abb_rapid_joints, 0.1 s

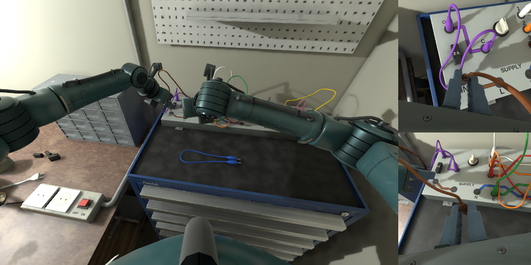R joints 72 20 -75 104 31 -83 67, 559 1 1104, 74 15 -66, 19 -98 0, 11. L joints 83 25 -89 61 85 -50 1, 690 119 1035, 47 -33 -82, -57 -82 0, 10. Torso joints 493. Base. Head 0 43. Camera 112 0 1426, 73 0 -68, 0 -100 0
T_ROB_R: MoveAbsJ [72.4,19.8,-75.0,103.7,30.5,-82.9,66.9], vmax, fine, tool0;
T_ROB_R: g_MoveTo 10.7;
T_ROB_L: MoveAbsJ [83.1,25.5,-89.3,60.8,85.3,-49.6,0.5], vmax, fine, tool0;
T_ROB_L: g_MoveTo 10.2;
Set_torso [492.8];
Set_base [0.0,0.0,0.0];
Set_head [-0.1,43.1];

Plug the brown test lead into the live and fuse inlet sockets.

T_ROB_R: g_MoveTo 0.0;
T_ROB_L: MoveAbsJ [82.9,25.3,-89.4,60.6,85.2,-49.4,0.6], vmax, fine, tool0;
T_ROB_L: g_MoveTo 0.0;
Set_base [-0.1,0.0,0.0];
